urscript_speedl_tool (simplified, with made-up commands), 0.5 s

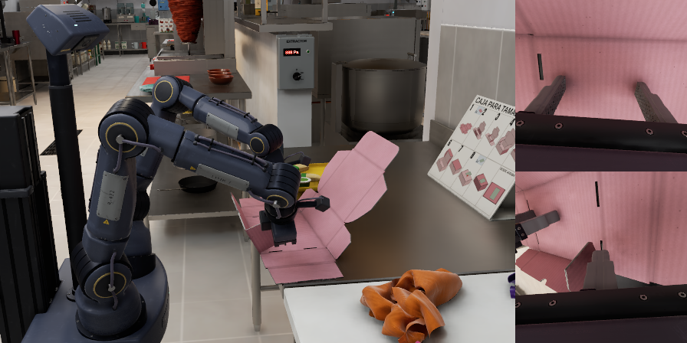R 42 516 1200, 1 78 63, 14 62 -77, 0. L 62 549 1400, 22 98 2, 11 0 -99, 90. Base. Camera 1366, -1 28 96, 100 2 0

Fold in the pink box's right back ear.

right: speedl(in_tool([0.165, 0.087, -0.037, -0.81, 0.16, -0.14]), a=5)
right: rq_move(255)
left: speedl(in_tool([0.000, 0.000, 0.000, 0.00, 0.00, 0.00]), a=5)
left: rq_move(46)
set_base([0.000, 0.000, 0.000])
